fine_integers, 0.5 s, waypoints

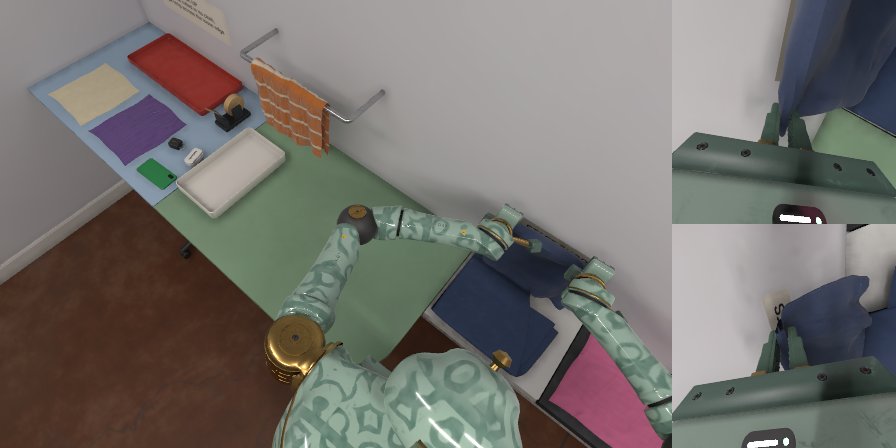R 674 -144 233, 78 -3 -62, -62 3 -78, 12. L 676 72 237, 79 -3 -61, -61 2 -79, 12. Base. Camera -14 74 1129, 39 32 -86, 63 -77 -1
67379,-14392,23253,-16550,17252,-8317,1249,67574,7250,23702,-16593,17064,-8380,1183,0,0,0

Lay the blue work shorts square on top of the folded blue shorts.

63302,-14347,18287,-16259,17082,-8556,735,63548,7373,18797,-16320,16791,-8649,612,0,0,1
